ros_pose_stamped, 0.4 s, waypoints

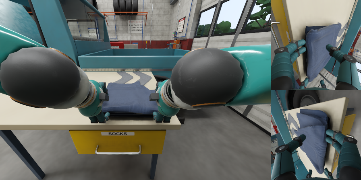R 492 -81 875, 75 1 -66, -66 0 -75, 55, tips 0 -37 145, 12 36 147, -12 36 147. L 490 110 874, 74 0 -67, 67 0 74, 56, tips 0 37 145, 12 -36 146, -12 -36 147. Base. Head 0 26. Camera 200 0 1071, 90 0 -43, 0 -100 0
right_pose: {position: {x: 0.4921, y: -0.0814, z: 0.8753}, orientation: {x: -0.646, y: 0.643, z: -0.290, w: 0.293}}
right_gripper: {position: 0.0552}
right_thumb: {thumb_x: 0.0000, thumb_y: -0.0367, thumb_z: 0.1453}
right_index: {index_x: 0.0115, index_y: 0.0357, index_z: 0.1465}
right_middle: {middle_x: -0.0115, middle_y: 0.0355, middle_z: 0.1465}
left_pose: {position: {x: 0.4905, y: 0.1097, z: 0.8739}, orientation: {x: 0.648, y: 0.645, z: 0.286, w: 0.287}}
left_gripper: {position: 0.0557}
left_thumb: {thumb_x: 0.0000, thumb_y: 0.0369, thumb_z: 0.1453}
left_index: {index_x: 0.0115, index_y: -0.0359, index_z: 0.1465}
left_middle: {middle_x: -0.0115, middle_y: -0.0357, middle_z: 0.1466}
base: {forward: 0.0000, left: 0.0000, turn_left: 0.000}
head: {pan: 0.000, tilt: 0.450}

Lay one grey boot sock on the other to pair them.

right_pose: {position: {x: 0.4773, y: -0.0884, z: 0.9057}, orientation: {x: -0.667, y: 0.663, z: -0.238, w: 0.242}}
right_gripper: {position: 0.0561}
right_thumb: {thumb_x: 0.0000, thumb_y: -0.0373, thumb_z: 0.1451}
right_index: {index_x: 0.0115, index_y: 0.0363, index_z: 0.1468}
right_middle: {middle_x: -0.0115, middle_y: 0.0361, middle_z: 0.1468}
left_pose: {position: {x: 0.4766, y: 0.1174, z: 0.9041}, orientation: {x: 0.668, y: 0.665, z: 0.235, w: 0.237}}
left_gripper: {position: 0.0561}
left_thumb: {thumb_x: 0.0000, thumb_y: 0.0371, thumb_z: 0.1452}
left_index: {index_x: 0.0115, index_y: -0.0360, index_z: 0.1464}
left_middle: {middle_x: -0.0115, middle_y: -0.0353, middle_z: 0.1465}
base: {forward: 0.0001, left: 0.0002, turn_left: 0.000}
